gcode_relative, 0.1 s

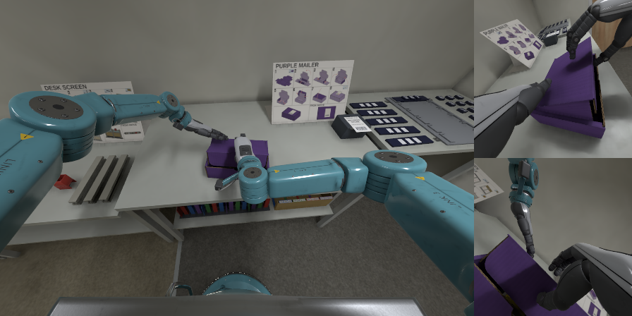R 534 -10 135, 55 4 -83, 83 6 55, 46, tips 15 16 124, 21 76 125, 4 77 125. L 597 125 83, -34 -7 -94, -59 79 15, 30, tips 56 -104 75, 26 -142 97, 4 -155 101. Base. Head 0 50. Camera 152 0 559, 64 0 -77, 0 -100 0

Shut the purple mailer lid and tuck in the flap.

T1 G91 G1 X-2.2 Y0.4 Z-6.1 A0.2 B-2.0 C0.0 S43.8
T2 G91 G1 X0.0 Y0.0 Z0.0 A0.0 B0.0 C0.0 S28.1
